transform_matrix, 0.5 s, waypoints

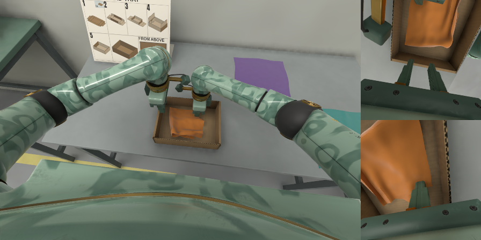R 458 -25 798, -10 0 -100, 99 2 -10, 0. L 420 112 899, 1 -1 -100, -100 0 -1, 33. Base. Head 7 63. Camera 113 8 1400, 45 5 -89, 12 -99 0
right matrix: -0.016 0.995 -0.099 0.458 1.000 0.016 0.000 -0.025 0.002 -0.099 -0.995 0.798; gripper: 0.000
left matrix: 0.002 -1.000 0.010 0.420 -1.000 -0.002 -0.008 0.112 0.008 -0.010 -1.000 0.899; gripper: 0.033
base: 0.000 0.000 0.000
head: 0.120 1.099

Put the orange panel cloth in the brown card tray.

right matrix: -0.016 0.998 -0.054 0.455 1.000 0.016 -0.004 -0.026 -0.003 -0.054 -0.999 0.804; gripper: 0.020
left matrix: 0.002 -1.000 0.010 0.421 -1.000 -0.002 -0.008 0.112 0.008 -0.010 -1.000 0.899
